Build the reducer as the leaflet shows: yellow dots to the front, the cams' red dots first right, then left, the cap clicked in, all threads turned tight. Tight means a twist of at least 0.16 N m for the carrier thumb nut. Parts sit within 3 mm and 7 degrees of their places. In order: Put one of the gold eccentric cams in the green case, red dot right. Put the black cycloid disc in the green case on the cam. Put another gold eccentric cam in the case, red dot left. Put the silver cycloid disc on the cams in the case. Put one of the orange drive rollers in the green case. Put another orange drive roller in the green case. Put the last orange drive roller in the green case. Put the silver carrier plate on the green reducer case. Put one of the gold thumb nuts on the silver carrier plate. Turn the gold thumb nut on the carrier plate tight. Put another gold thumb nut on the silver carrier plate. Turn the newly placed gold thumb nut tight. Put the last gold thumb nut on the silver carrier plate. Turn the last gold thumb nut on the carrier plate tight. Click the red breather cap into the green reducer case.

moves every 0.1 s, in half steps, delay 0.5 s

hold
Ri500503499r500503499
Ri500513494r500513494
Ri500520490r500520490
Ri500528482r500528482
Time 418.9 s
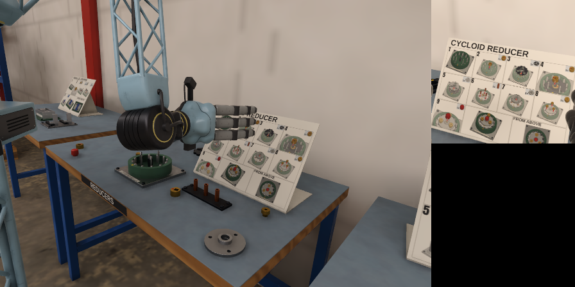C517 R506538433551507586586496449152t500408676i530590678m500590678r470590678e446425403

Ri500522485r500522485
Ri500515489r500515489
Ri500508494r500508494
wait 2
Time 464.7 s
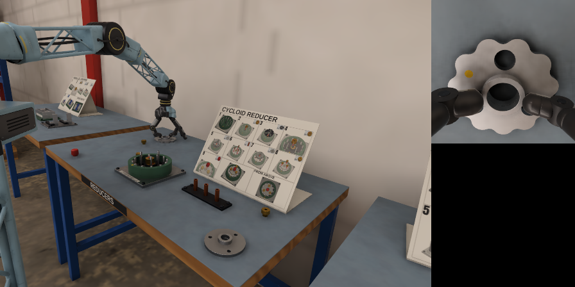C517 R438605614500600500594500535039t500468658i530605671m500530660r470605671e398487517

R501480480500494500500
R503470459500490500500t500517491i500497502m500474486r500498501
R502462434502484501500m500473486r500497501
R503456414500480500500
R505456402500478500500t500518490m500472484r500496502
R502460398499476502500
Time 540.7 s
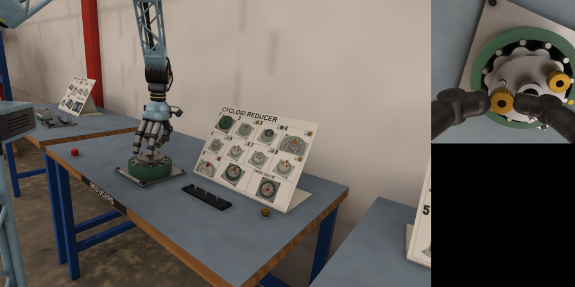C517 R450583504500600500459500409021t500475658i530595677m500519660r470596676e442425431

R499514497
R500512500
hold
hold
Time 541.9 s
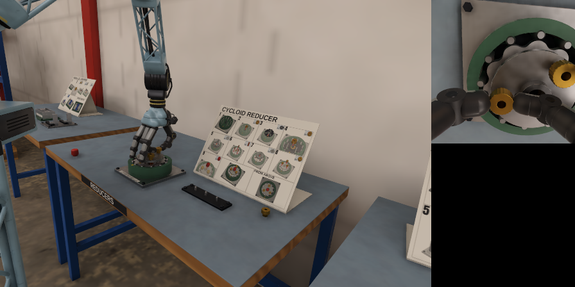C517 R449589505500600499427500431020t500475657i530595677m500519660r470596676e440426438

R502500501498612499500
R502500501498612499500
R502502501498612499500
R503500499500614500500
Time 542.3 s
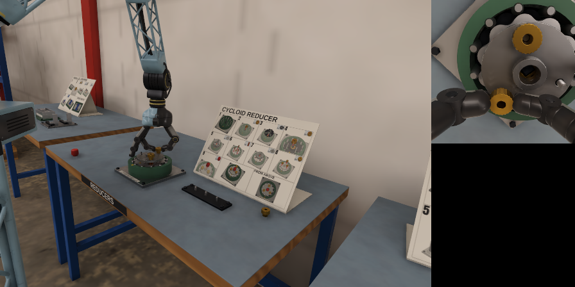C517 R449589505500600500400500504020t500475657i530595677m500519660r470596676e432422447

R503500499500616500500
R503500499498618499500
R501500498498618499500
R499502497498618499500
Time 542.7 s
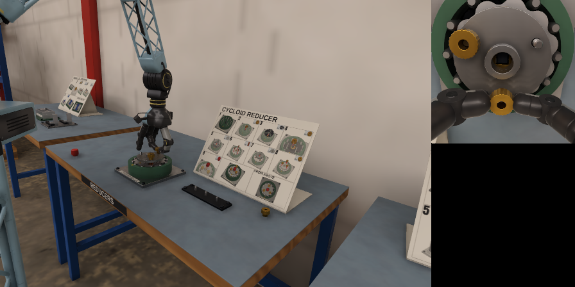C517 R449589505500600500437500577020t500476657i530595677m500519660r470596676e423419455

R497504496500618500500
R499502497501618498500
R499500497499618497500
R498500499498616499500
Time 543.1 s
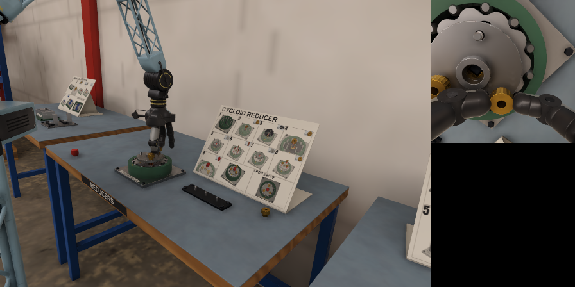C517 R450589505500600500520500598020t500476658i530595677m500519660r470596676e414418464

R498502499500614500500
R498502499500610500500
R497502501500608500500
R497500501498606499500
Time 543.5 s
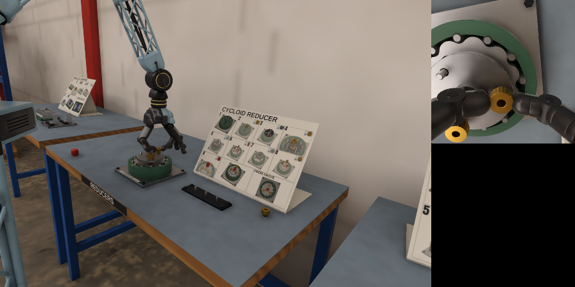C517 R450589505500600500589500546020t500476657i530595677m500519660r470596676e406419472

R497500501498604499500
R499502502499602497500
R499500502501600498500
R499500502500598500500
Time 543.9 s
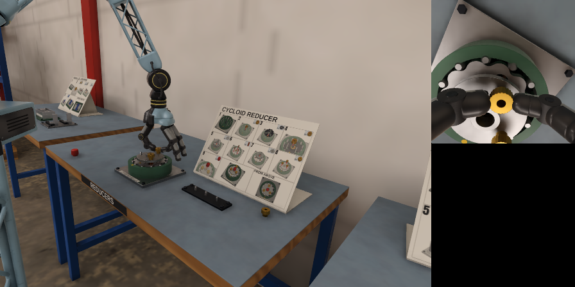C517 R450589504500600500593500463020t500475658i530595677m500519660r470596676e396421481

R499502502500596500500
R499500502500594500500
R499500502500592500500
R501502503498592499500
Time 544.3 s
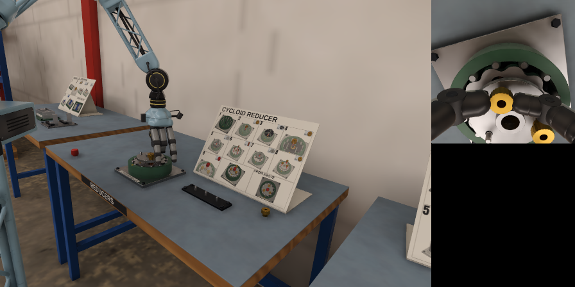C517 R449589504500600500539500408020t500475658i530595677m500519660r470596676e387424489

R502502501498590499500t500504498m500492496r500499501
R502500501500588500500t500502499m500496498r500499500
R502500501500588500500t500499500m500499500r500500499
R500502500500580500500m500500501r500501500
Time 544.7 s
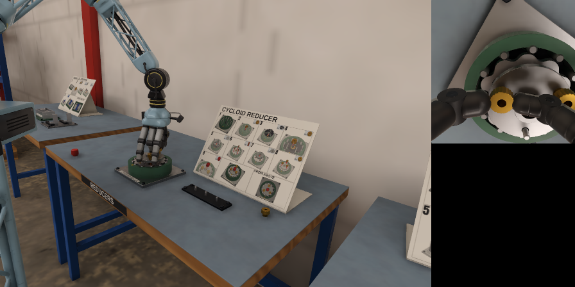C517 R449589504500600500468500405020t500476658i530595677m500519660r470596676e378429496

R500502500500546500500t500498500m500500499r500501500
R500502500500514500500m500501500
Rt500497500m500501499
Rm500501499
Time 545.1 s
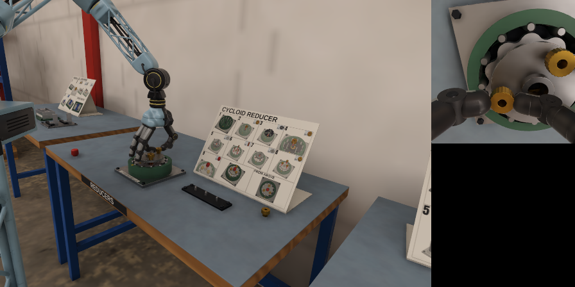C517 R449589505500600500416500446021t500476658i530595677m500520660r470595676e371435503

R501500498499490502500t500499500
R501496498499458502500t500501500
R501490498500426500500
R500488500500410500500
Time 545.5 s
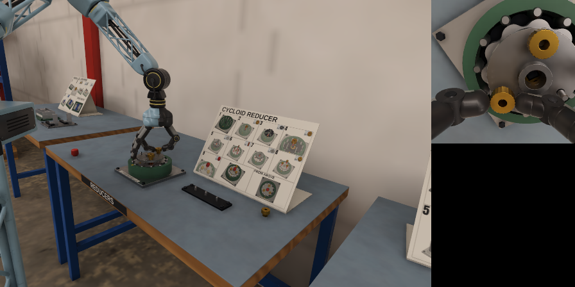C517 R449589505500600500404501473024t500474658i530595677m500522661r470596676e367439506

R500488500500406500500
R502490501500406500500i500509496m500501500r500508496
R500494500500406500500i500517491r500517490
R500498500500406500500i500518489r500522486
